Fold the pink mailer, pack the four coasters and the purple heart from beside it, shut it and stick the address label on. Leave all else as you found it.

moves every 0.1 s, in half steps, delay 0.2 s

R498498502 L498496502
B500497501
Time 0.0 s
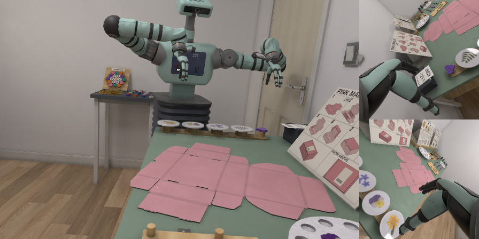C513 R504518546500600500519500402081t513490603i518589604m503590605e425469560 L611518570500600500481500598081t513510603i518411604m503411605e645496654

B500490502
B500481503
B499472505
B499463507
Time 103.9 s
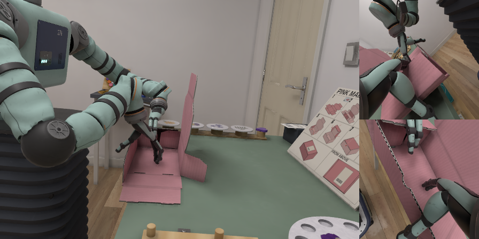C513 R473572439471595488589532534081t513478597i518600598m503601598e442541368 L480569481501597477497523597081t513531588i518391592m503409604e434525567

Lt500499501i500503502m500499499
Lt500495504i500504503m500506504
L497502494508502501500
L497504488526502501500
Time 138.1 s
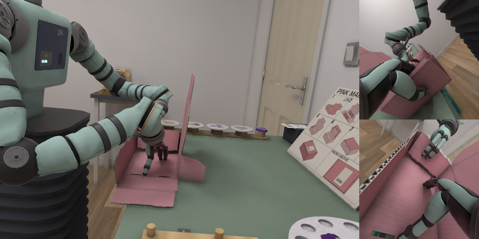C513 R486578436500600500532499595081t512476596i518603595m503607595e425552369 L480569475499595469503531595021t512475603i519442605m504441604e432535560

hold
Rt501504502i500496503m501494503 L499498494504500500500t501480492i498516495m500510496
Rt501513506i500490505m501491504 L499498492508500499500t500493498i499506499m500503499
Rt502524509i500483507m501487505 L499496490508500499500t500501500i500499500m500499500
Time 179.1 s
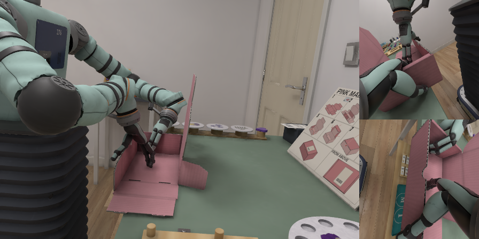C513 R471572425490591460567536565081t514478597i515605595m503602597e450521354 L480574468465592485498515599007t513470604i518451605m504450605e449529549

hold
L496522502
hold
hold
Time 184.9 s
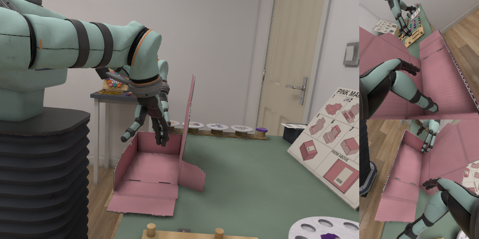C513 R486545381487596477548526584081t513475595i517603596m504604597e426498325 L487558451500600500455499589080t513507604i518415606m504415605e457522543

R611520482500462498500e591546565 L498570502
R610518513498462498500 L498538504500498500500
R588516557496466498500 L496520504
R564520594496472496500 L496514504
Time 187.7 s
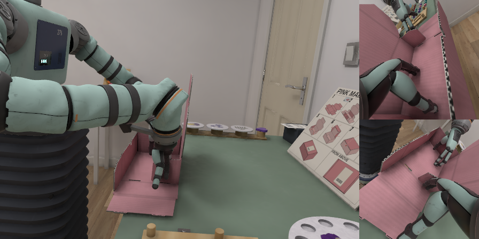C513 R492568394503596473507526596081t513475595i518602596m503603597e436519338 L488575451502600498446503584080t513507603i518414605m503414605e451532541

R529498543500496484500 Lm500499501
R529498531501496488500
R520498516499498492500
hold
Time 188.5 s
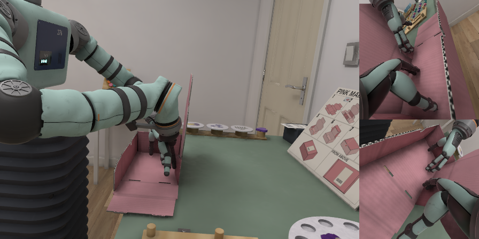C513 R498568407518595473507526596081t513475595i518602596m504603597e441522345 L488575451502600499446502584079t513505604i518414605m504413605e451531541

R502500500
Lm499501501
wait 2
R474498466501504514500
R449498431503508526500e461480456 Lm499502502
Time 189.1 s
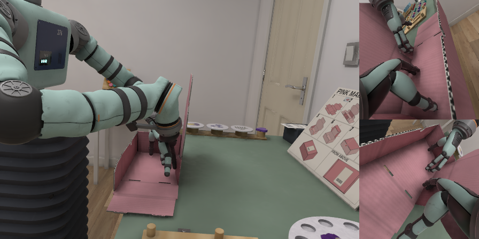C513 R498569407518595473507526596081t513475595i518602596m504603597e441522345 L488576451501600499446502584079t513505604i518414605m503413604e452531541

R448496405503506524500 L498514500
R454494390502504520500 Li500500499
R441494396501504512500
R422494410
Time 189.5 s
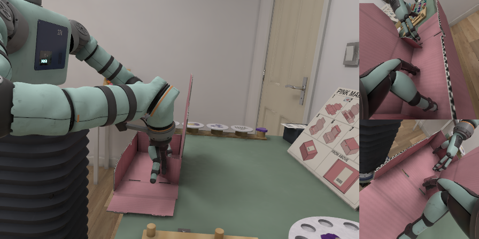C513 R488568391503597474507525596081t513475595i518602596m503603597e430516333 L488576451502600499446502584079t513505604i518415605m503414605e451531541

R411496435 Lt501497500
R405498462 Li500497499
R411500491
R425502516e457480488 Li500496498m500501501
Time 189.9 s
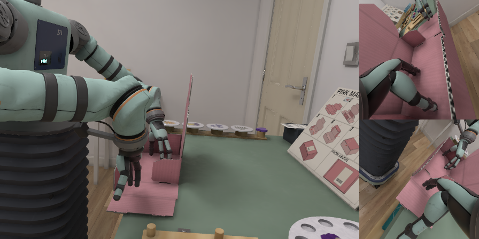C513 R471568374500597475508525597081t513475595i518602596m503603597e411505322 L488575451502600499446502584077t513505604i518417606m503414605e451531541

R456504541e490510501 Li500496498
R492502555e523530512 Li500495498
R533500547500500502500e546540519 Lt502498501i500495498m501502502
R559498530e557540526 Li500495497
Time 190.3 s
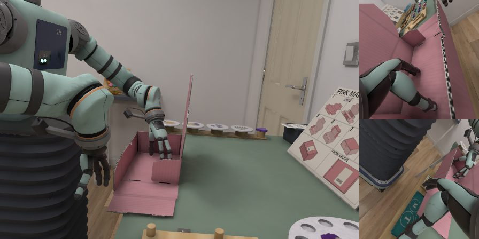C513 R459569380499597474507526596081t513475595i518602596m503603597e408506321 L488575451502600499446502584077t513505604i518416606m503414605e452531541

R567498525 Li500497499
R565498529 Lt501497500i500499499
R557498542
R544496556 Lm500500501
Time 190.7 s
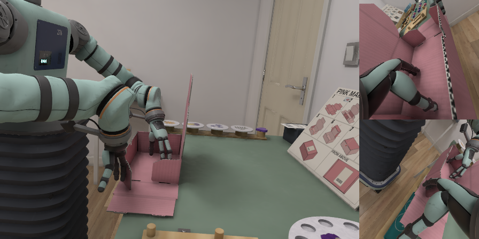C513 R470569386498597475507526596081t513475595i518602596m504603597e420514328 L488575451502600499446502584078t513505604i517415606m504415606e451532541

R523496562m500501500
R501498564
R484498560
R473496549
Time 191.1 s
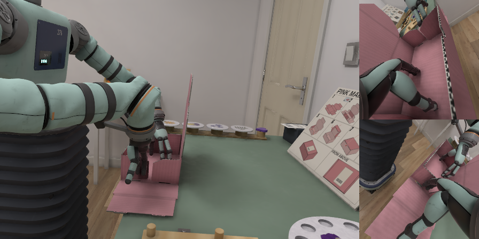C513 R478569400498597474507526596081t513475595i518602596m503603597e431519335 L488575451502600499446502584076t514505604i517418606m504414605e451531541

R473498533i500501499
R480498518 Li501496499
R487498509 Li501495498
R500498496i500501500
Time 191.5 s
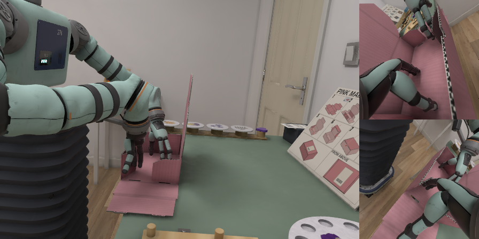C513 R473569407499597474507526596081t513475595i518602596m503604597e432521337 L488575451502600499446502584076t513504604i517417606m504414605e451531541

R524498463 Lt500498500i500498499
R541498431e482486482 Li500499500
R518496408504504500500
R485494395508510499500 Lt500497501
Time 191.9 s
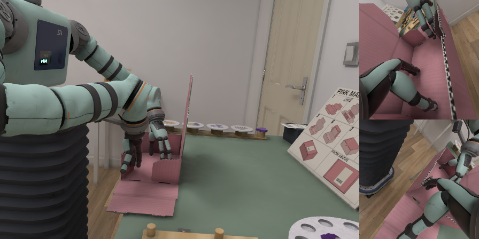C513 R477568400498597475507525596081t513475595i518603596m504604597e430519335 L488575451502600499446502584077t513504604i518416606m504414605e451531541

R468494391514514499500 Lm499501501
R464496391520514496500
R463502397530514495500e394470467 Lt500497501
R466510403539516492500e396492483 Lt500498500
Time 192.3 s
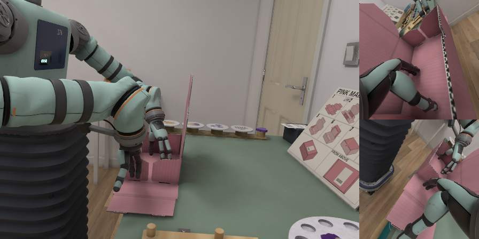C513 R473568380498599484515516597081t513475595i518603596m503604597e411509323 L488575451502600499446502584078t513505604i518415606m503415605e451531541

R471518415545516489500e409520499
R474526426547514487500
R478542440549512485500
R485558455549512485500e474594543 Lm501500501
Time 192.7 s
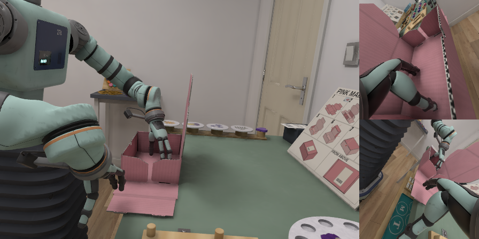C513 R466570360505599515526485595081t513475595i518603596m504604597e391513322 L488575451502600499446502584078t513505604i518415605m503415605e451531541

R496580476547510485500e505618566
R502600502543506485500e535624585
R508602533529502489500e550606589 Lt501498500
R510594559515500494500e543584586
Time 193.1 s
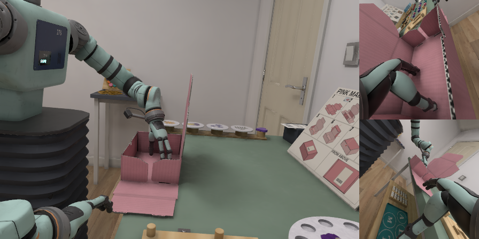C513 R464585352518585549529448580081t513475595i518603596m504604597e391536335 L488575451502600499445502584078t513505604i518415605m503414605e451531541

R509564586e516564575
R508534598
R505512564
R500502522 Lt500497501
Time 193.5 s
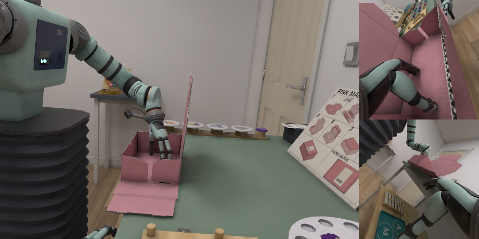C513 R466602367522578558527438574081t513475595i518603596m504604597e394550352 L488575451502600499446502584078t513505604i518415605m504414605e451531541

hold
hold
R501490532t500501501i500495503m500496502 Lt500498500
R504480560t500503502i500493504m500494503
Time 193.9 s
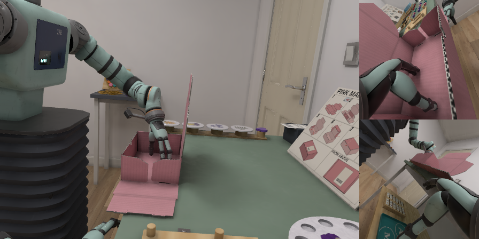C513 R466603372522579557527439574081t513475595i518603596m504604597e394551353 L488575451502600499445502584078t513505604i518415605m504415605e451531541

R504464558t500503502m500494503
R501448544t500503502i500495503m500495503
R501438530t500503502i500496503m500496503 Lm500500501
R502432520t500503502i500496502m500496503 Lt500498500
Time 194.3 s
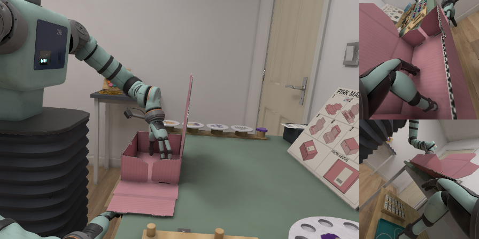C513 R467596384522579557527439574081t513478597i518596600m504597600e387552355 L488575451502600499445502584078t513504604i518415605m504414605e452531541

R504432516t500503502i500495503m500496503
R507436513502498500500t500503502i500495503m500495503
R512440515502492500500t500504502i500496502m500495501
R514444519502484500500t500504502i500494502m500495500
